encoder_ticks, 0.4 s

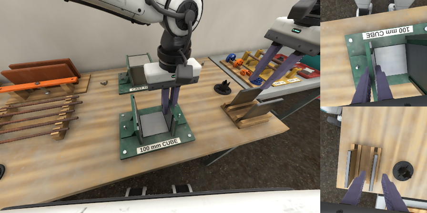R joints 141 59 -128 95 -65 96 -72, 439 -368 945, 0 0 -100, 98 20 0, 40. L joints 130 1 -114 93 -49 71 -92, 379 -45 883, 0 0 -100, -20 98 0, 12. Torso joints 212. Base. Head -3 50. Camera 148 -4 1176, 64 -3 -77, -5 -100 0
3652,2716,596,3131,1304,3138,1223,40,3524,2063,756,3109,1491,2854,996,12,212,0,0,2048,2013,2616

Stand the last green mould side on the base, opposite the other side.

3653,2717,595,3133,1304,3138,1225,40,3522,2064,755,3112,1488,2850,999,0,212,0,0,2048,2013,2616
